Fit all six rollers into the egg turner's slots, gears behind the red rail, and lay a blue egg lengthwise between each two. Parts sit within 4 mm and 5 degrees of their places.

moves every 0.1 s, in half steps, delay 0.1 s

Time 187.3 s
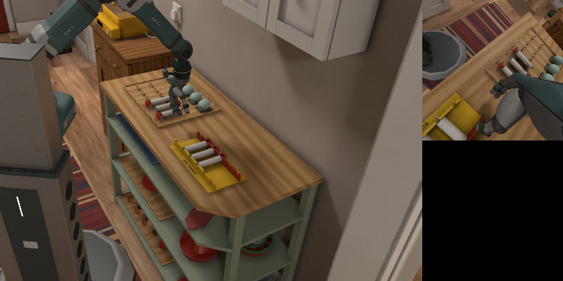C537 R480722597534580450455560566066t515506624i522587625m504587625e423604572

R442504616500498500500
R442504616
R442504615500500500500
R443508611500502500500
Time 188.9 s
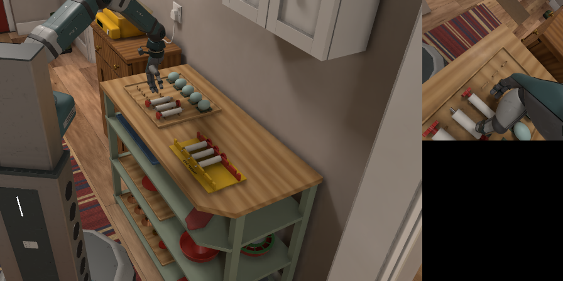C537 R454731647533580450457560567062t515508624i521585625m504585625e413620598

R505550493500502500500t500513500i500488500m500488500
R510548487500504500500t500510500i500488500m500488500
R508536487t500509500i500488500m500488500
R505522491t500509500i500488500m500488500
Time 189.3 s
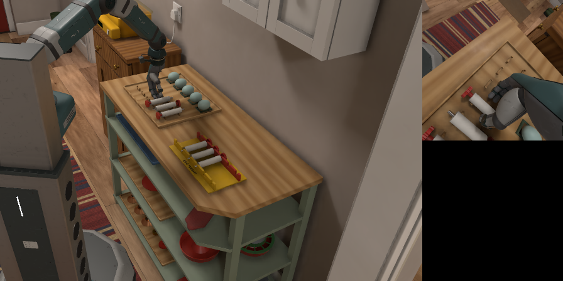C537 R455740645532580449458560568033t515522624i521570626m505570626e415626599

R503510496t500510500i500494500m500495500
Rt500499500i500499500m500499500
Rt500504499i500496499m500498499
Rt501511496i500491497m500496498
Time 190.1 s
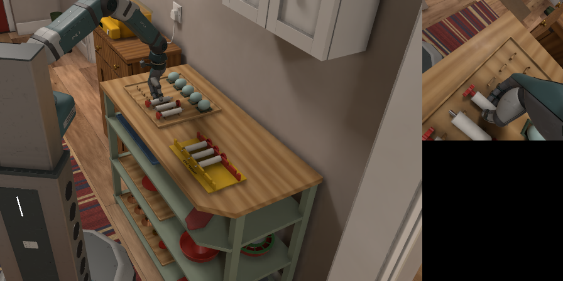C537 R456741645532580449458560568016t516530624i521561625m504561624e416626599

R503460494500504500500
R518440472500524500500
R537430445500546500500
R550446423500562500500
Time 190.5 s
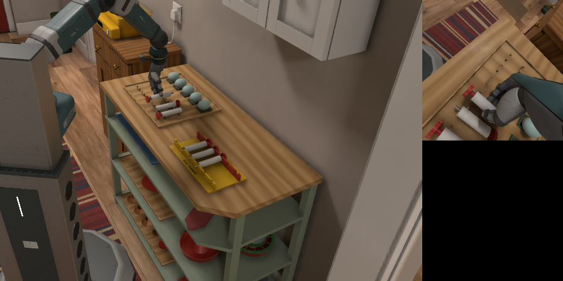C537 R459729638523580444470560574016t515529624i521560625m504561625e416617593

R558470412500572500500
R560488410500576502500
R561494408500576502500
R559500406500576500500
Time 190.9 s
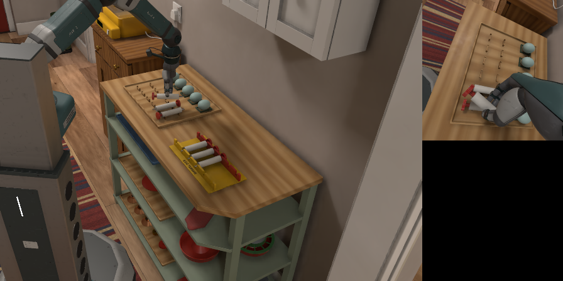C537 R469724621494580440508560579016t515529624i521560625m504561625e424611581

R557502406500576500500
R557502406500576500500
R557502406500576500500
R555502403500576500500
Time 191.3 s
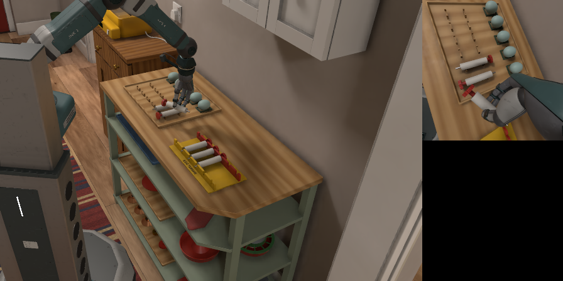C537 R482724599458580456555560558016t515529624i521560625m504561625e431610569

R555502403500576500500
R555502403500574500500
R553502403500574500500
R552502401500576500500
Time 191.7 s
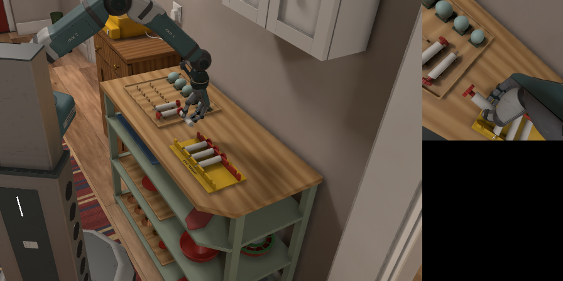C537 R493724578441580486578560518016t515529624i521560625m504561625e437611556

R552502401500576500500
R552502401500574500500
R552502399500574498500
R550504398500574498500
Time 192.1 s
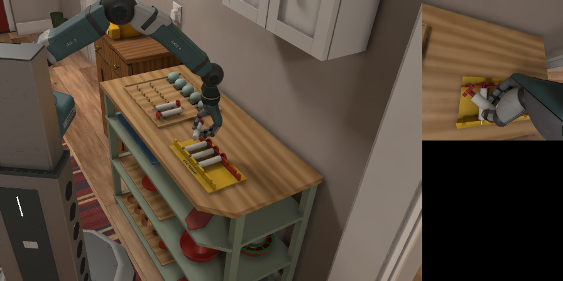C537 R505724557443580520575560473016t515529624i521560625m504561625e441613543

R548506400500572500500
R547512404500570500500
R542518413500564500500
R532528434500548498500
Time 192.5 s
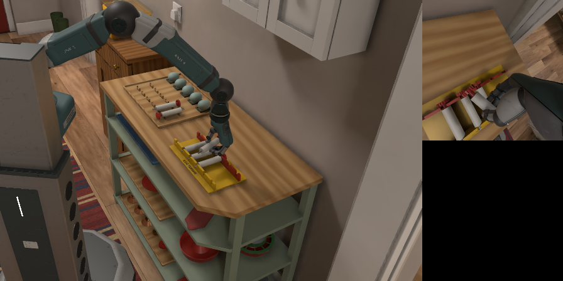C537 R514726540458580544554560442016t515529624i521560625m504561625e445618532

R521534459500530498500
R509530481500514500500
R503520494
hold
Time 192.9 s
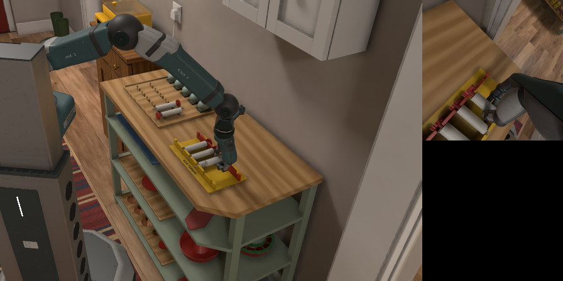C537 R518732532468580551541561432016t515529624i521560625m504561625e447623529

R500504502
hold
hold
R500510500
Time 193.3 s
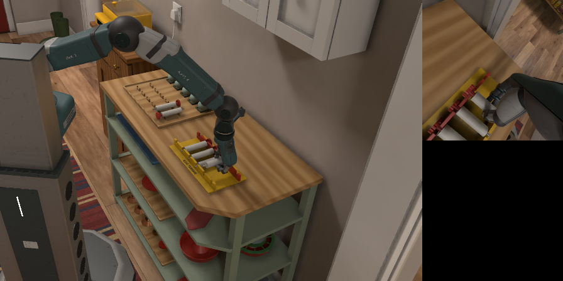C537 R518732532468580551542560432016t515529624i521560625m504561625e448623529

R500518500500500498500
R498528500
R498532500
R500530498
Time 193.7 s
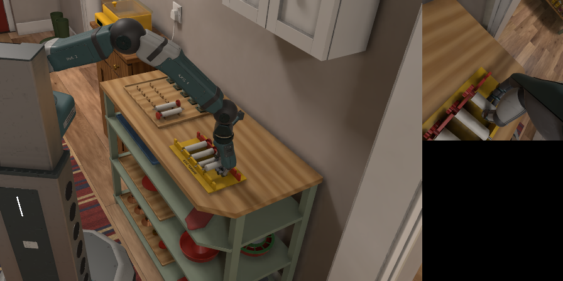C537 R518737532469580551542560432016t515529624i521560625m504561625e449626529

R500526498
R500518500
R500510502
hold
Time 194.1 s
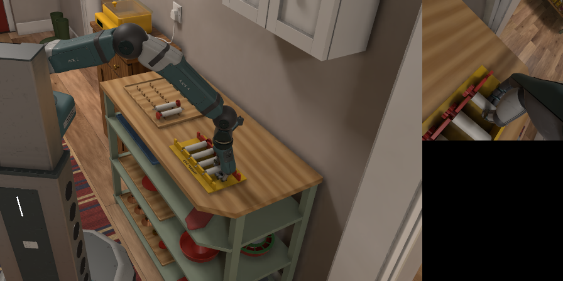C537 R518741532469580551542560432016t515530624i521560625m504561625e450629529

R500504500
hold
hold
Rt501513497i500490497m500495498
R500500500t500504499i500497499m500498499
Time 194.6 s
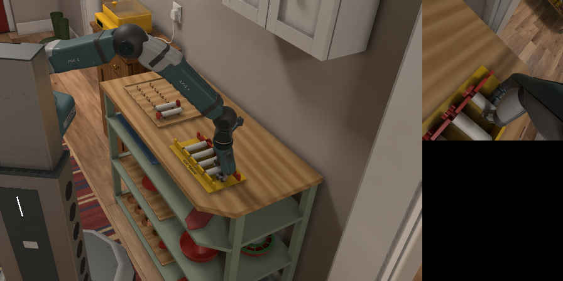C537 R518741532469580551542560432016t515529624i521560625m504561625e450629529

Rt500499500i500501500m500501500
R500496498t500497500i500503500m500503500
R503486492500502500500t500495500i500505500m500505500
R506470489t500483500i500519500m500518500
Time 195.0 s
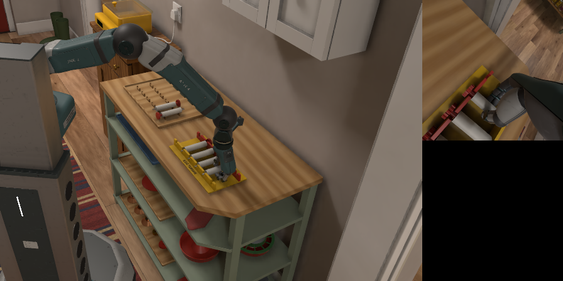C537 R519740531469580551542560432023t515526624i521564626m504564625e449628528

R503438496500496500500t500479500i500524499m500520500
R496414514500486500500t500484500i500519500m500518500
R478428549500462500500m500510500
R461458581500438502500
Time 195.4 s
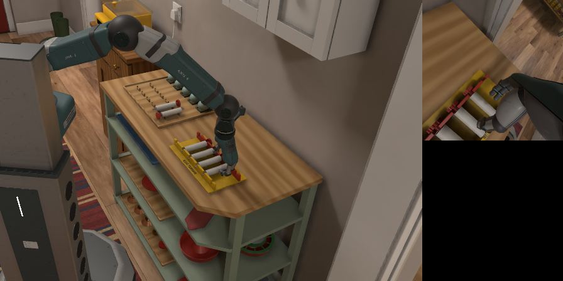C537 R517725535463580547551560438064t515507624i521587626m504585625e445618531

R455482596500426502500
R455492596500426500500
R455498594500426500500
R453500596500426502500
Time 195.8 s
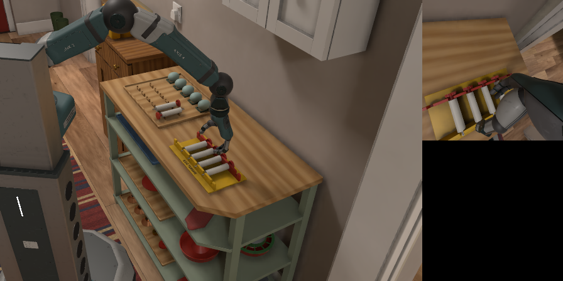C537 R508722552445580523574560469066t515506624i521587626m504587625e441612542

R453502594500426502500
R453502592500426500500
R452502592500426500500
R450502591500426500500
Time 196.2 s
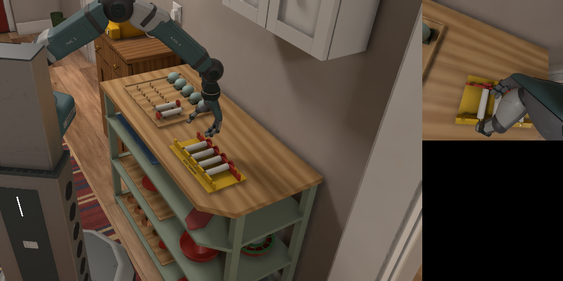C537 R497722571441580490579560514066t515506624i521587626m504587625e437610553

R452502590500426500500
R450502589500426500500
R450502589500428500500
R448502587500428500500
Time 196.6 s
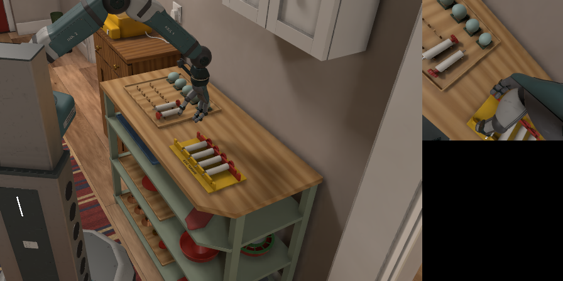C537 R486722592459580457555560558066t515506624i521587626m504587625e432609565

R448502585500428500500
R448502585500426500500
R446504585500426500500
R447504583500428500500
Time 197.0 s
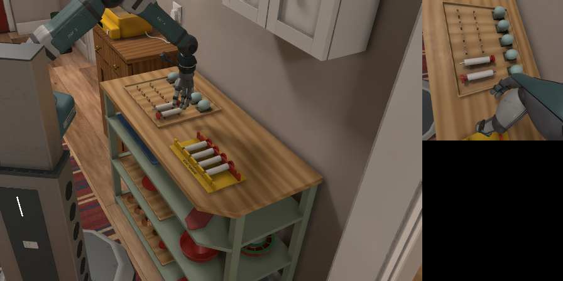C537 R476722611488580441516560578066t515506624i521587626m504587625e425609576

R447504583500428500500
R449508581500430500500
R452512576500434500500
R455518566500440500500
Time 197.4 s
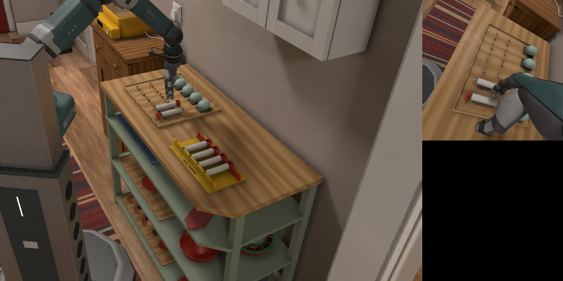C537 R467723626516580442479560577066t515506624i521587626m504587625e418611586

R468528550500454500500
R479534531500472500500
R491530517500486500500
R497518506
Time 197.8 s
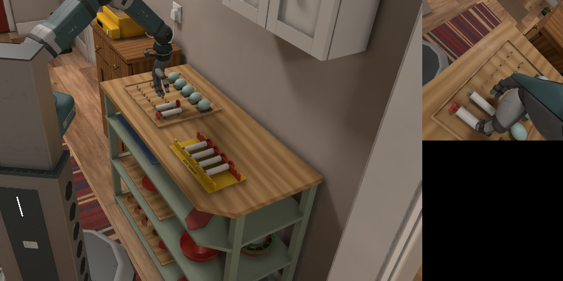C537 R461728636533580449457560567066t515506624i521587626m504587625e416615592

R500510500
R500504498
hold
hold
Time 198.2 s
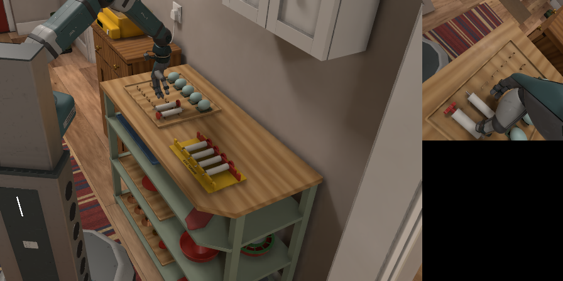C537 R461730636533580450456560567066t515506624i521587626m504587625e416616592

R500522498t500507500i500496500m500494500
R500542498t500513500i500490500m500488500
R503550492500502500500t500513500i500490500m500488500
R508548487500504500500t500511500i500489500m500488500
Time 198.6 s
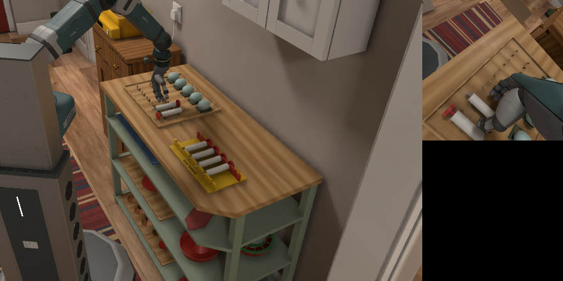C537 R462738635532580449457560567044t515518624i521578626m504575626e418620593

R508536487t500510500i500487500m500488500
R505522493500502500500t500509500i500487500m500487500
R503510496t500510500i500488500m500494500
Rt500509500m500494500
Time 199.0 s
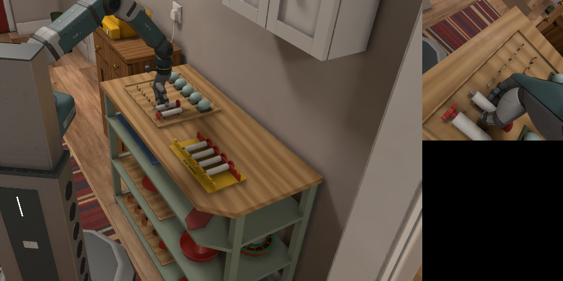C537 R462742634531580449458560568022t515527624i521565626m504563626e420623594

Rt500502499i500496499m500497499
R500502500t501507497i499493497m500495498
Rt501515495i499489496m500493497
R500500500t502517494
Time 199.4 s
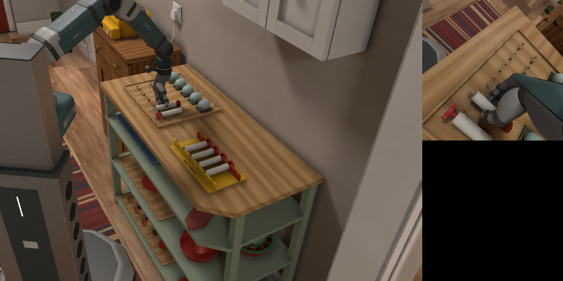C537 R463742634532580449458560568017t515529624i521561625m504561625e420623594

R500494500t502517495i500490497
R500478500t501518494i500488496m500493497
R501462496
R512442472
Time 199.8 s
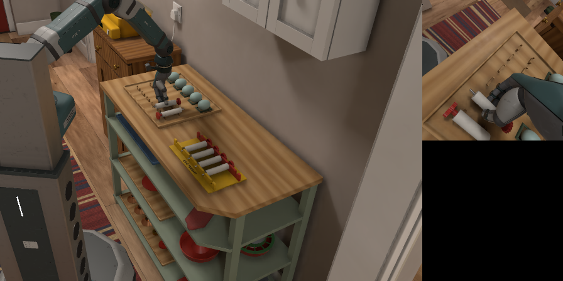C537 R463735633532580449458560568016t515530624i522561625m504561625e419619592

R527430443
R539444415500498500500
R548468396
R554486389
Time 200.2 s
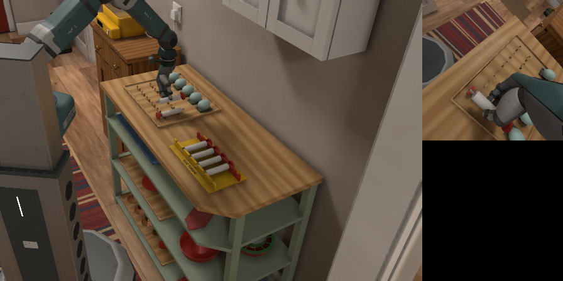C537 R472724613533580449457560568016t515530624i522561625m504561625e420608581

R554496385
R554502385
R552508389
R548512398500502500500
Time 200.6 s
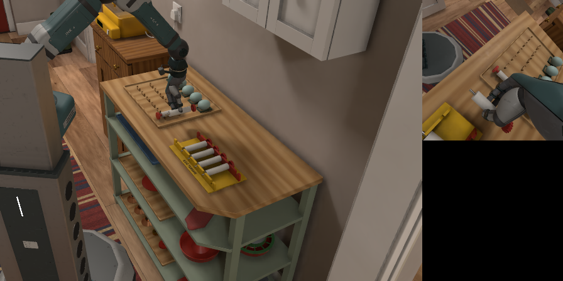C537 R482725591532580449457560568016t515530624i522561625m504561625e426605568

R542518409
R532528434
R520534461
R509530483
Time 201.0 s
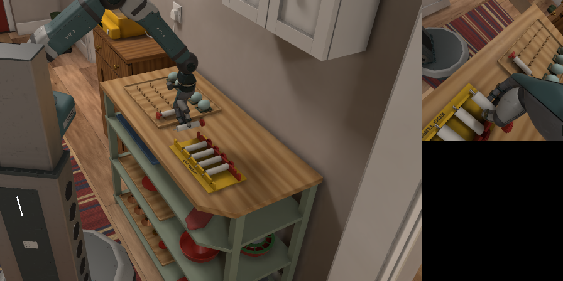C537 R489731576532580449458560568016t515530624i522561625m504561625e432607562

R501520496
hold
hold
hold
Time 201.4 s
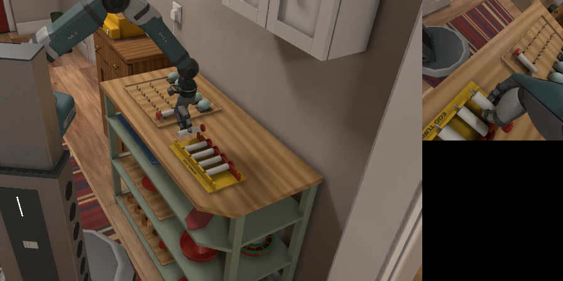C537 R489732576532580449458560568016t515530624i522561625m504561625e433609562

R500510502
R500520502500498500500
R500528502
R500534502500498500500
R500532500500498500500
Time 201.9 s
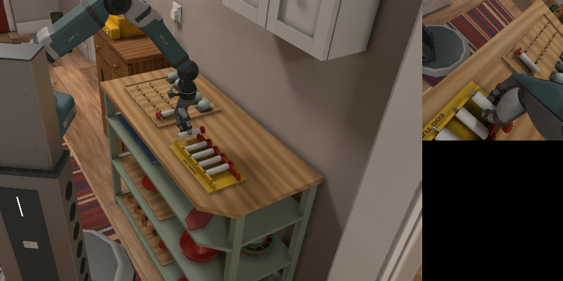C537 R489737576532580449457560567016t515530624i522561625m504561625e435612563

R500526500
R500518500
R500512500
hold
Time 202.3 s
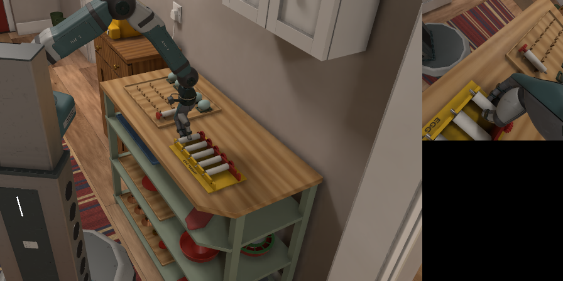C537 R489741576533580449457560567016t515530624i522561625m504561625e437614563

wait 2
Rt500509498i499494498m501496499
R498500502t501500500i500499500m500499500
Rt500498500i500502500m500502500
R497496504t500496500i500504500m499504500
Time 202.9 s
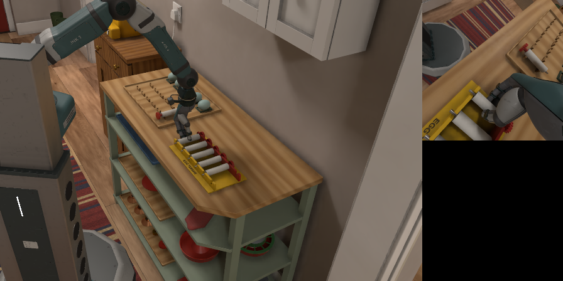C537 R489741576533580449457560567019t515528624i521561625m504561625e437614564

R495484507500498500500t500491500i500513500m500512500
R492466515500496500500t500478500i500524500m500523500
R488432524t500482500i500521500m501521500
R482410536500498500500t500488500
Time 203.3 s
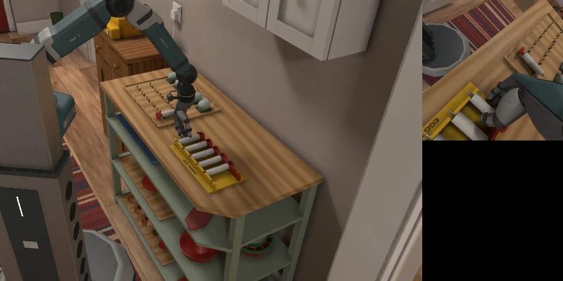C537 R488735579534580450455560566050t515514624i521579626m503578626e432609564

R469428570
R455462606
R449488624
R447498623
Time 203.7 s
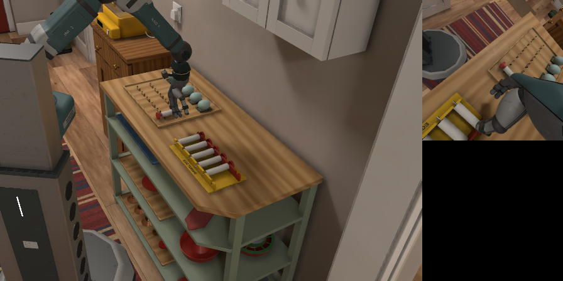C537 R480722596534580450455560566066t515506624i521587625m504587625e423604572

R450508618500502500500
R455518608500504500500
R467532582
R480538552
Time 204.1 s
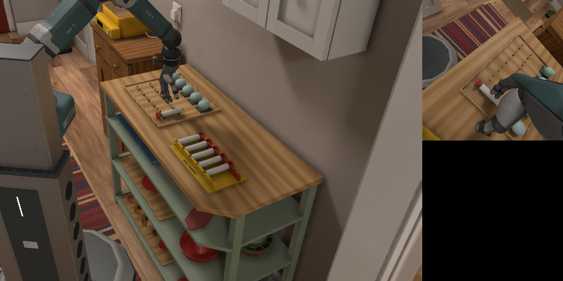C537 R470724621533580450456560567066t515506624i521587625m504587625e420610584

R490532523
R497522506
R500512500
hold
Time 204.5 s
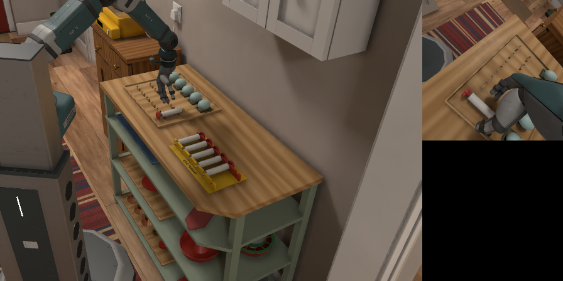C537 R468729625533580450456560567066t515506624i521587625m504587625e420613586

hold
R500502498
R500506498t500507500i500494500m500494500
R500522498t500513500i500488500m500488500
R500540498500502500500t500513500i500488500m500488500
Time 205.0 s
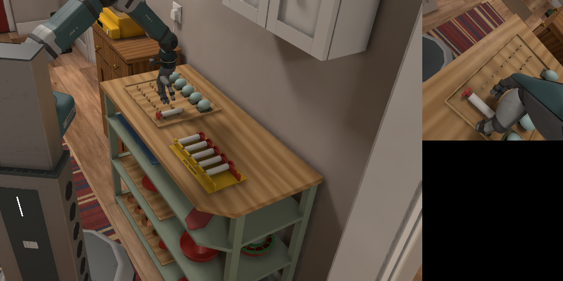C537 R468730625533580450456560567059t515509624i521584625m504584625e421614587

R505550493t500511500i500488500m500488500
R508550487500502500500t500510500i500488500m500488500
R508536487500504500500t500509500i500488500m500488500
R505522491t500510500i500494500m500494500
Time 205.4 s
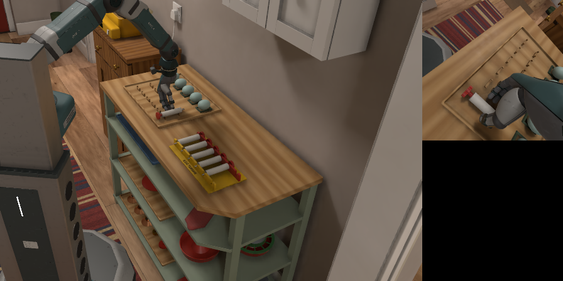C537 R469740623532580449457560567029t515524624i521568626m504568626e424620588

Rt500506500i500494500m500494500
Rt500504500
Rt500505498i499495498m500497498
Rt501513496i499492497m500496498
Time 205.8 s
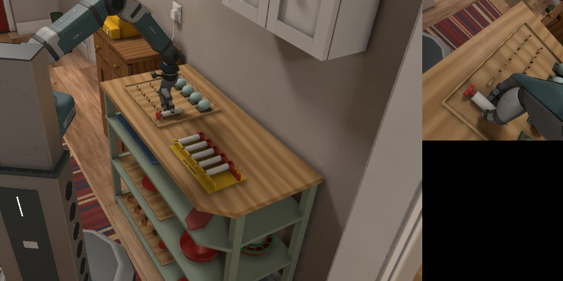C537 R469742623531580449458560568018t515528625i521562626m504562626e424620588

Rt501517494i499490496m500496497
R500500500t502517494i500490496m500495498
R500494500t502517494i500489496
R500478500t502518495i499487496m500493498
